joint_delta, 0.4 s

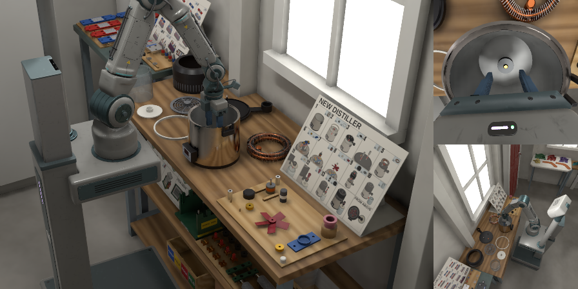R joints -18 21 -20 132 14 28 -18, 426 2 125, 1 -1 -100, 9 -100 1, 58. Torso joints 525. Base. Camera -460 -1819 1363, 37 75 -55, 90 -44 0

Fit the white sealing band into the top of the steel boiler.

R395389471465415640674500 B500500500
